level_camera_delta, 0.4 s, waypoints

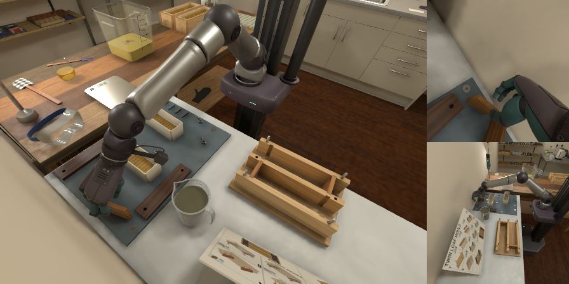R -242 526 234, -23 97 7, -31 0 -95, 24, tips 15 27 125, 24 67 126, 7 66 125, -10 40 66, -21 39 60. Base. Camera 625, 4 76 65, 100 -5 0

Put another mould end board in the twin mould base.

R500534500500500500501t501499500i500500500m500500500r500500500l500500500
